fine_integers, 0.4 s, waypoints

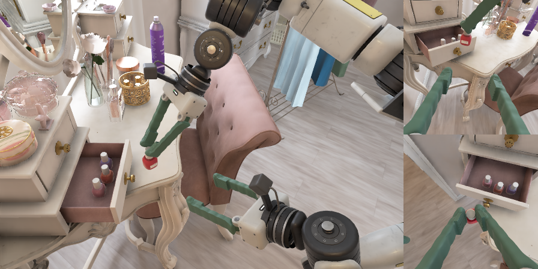R 682 -271 195, 54 20 -82, 34 -94 0, 16. L 571 -157 160, 56 -72 -41, -79 -61 -1, 68. Camera 669 150 632, -17 -71 -69, -98 17 6
68157,-27051,19533,-28551,-4947,-9084,1631,57116,-15722,15991,20690,-10205,13349,6771

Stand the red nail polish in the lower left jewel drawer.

76933,-25600,18686,-29693,-926,-9611,1264,57729,-14469,15647,20750,-10299,13252,7071
